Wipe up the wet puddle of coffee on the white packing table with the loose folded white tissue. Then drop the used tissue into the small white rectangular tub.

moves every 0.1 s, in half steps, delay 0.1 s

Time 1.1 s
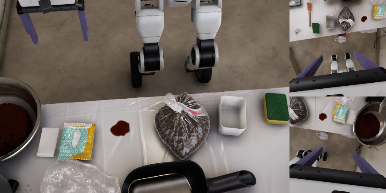C559 R444687405500600500400500491128e427607477 L554655422500600500400500492128e615600465

hold
R497500500
R486502507499506502500
R470504516497514503500
R452506524496520505500e468516536
R441512534496526505500e458528545
R439522539493532505500e452536554
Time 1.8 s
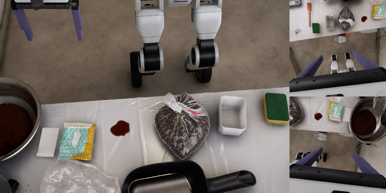C559 R438688408498600498400498501128e423609482 L554655422500600500400500492128e615600465

R442532542492536503500e450546560
R454542540490538502500e450560560
R474548533487536499500e454578553
R497552521484534497500e460588545
R520552507483530495500e471594527
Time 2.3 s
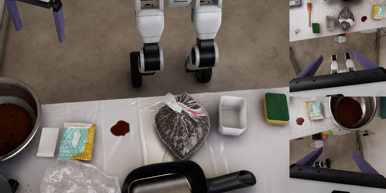C559 R425697419495599490406498534128e409624498 L554655422500600500400500492128e615600465

R543544493481524491500e481596513
R560534481480520490500e488592505
R571520474477516490500e497586495
R573510471478514489500e502580489
R572500467479510487500e509566478
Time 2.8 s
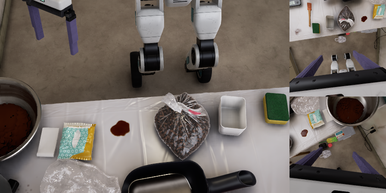C559 R437708416498596472416514553128e404649502 L554655422500600500400500492128e615600465

R562494472482506490500e507548483
R543492482487502494500e508526485
R524496491493500496500e505512491
R508498497e500502500
Re500498500
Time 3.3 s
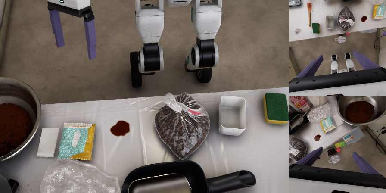C559 R451707410503591459421527554128e406661498 L554655422500600500400500492128e615600465

hold
hold
R494504476502506504488
R490506448503514508466
R488508423505520512500
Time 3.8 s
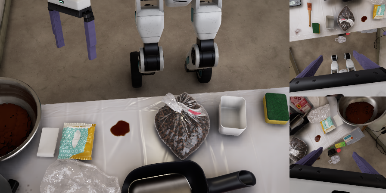C559 R451707408502591459421527556128e407665495 L554655422500600500400500492128e615600465

R487508409505524518460
R487508400506526521462
R485508399506526521461
R484508398506526521500
R482510402504526520485
